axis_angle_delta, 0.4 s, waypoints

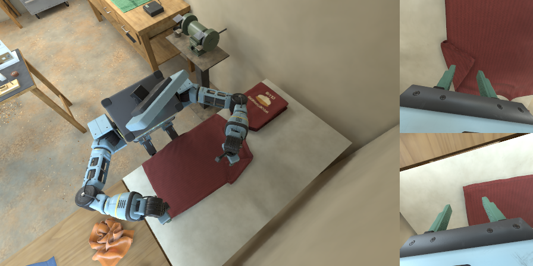R 568 -214 154, 1 -1 -100, -100 -2 -1, 72. L 537 230 147, -1 -3 -100, -98 22 0, 50. Base. Camera 812 -76 1215, -42 23 -88, 58 81 -7

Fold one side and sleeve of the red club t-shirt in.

right position: -0.7 1.4 -1.1; rotation: -0.02 0.07 -1.00 3.4
left position: -0.7 2.5 0.0; rotation: 0.23 -0.06 -0.97 5.0; gripper: 5.1
base: 0.0 0.0 0.0
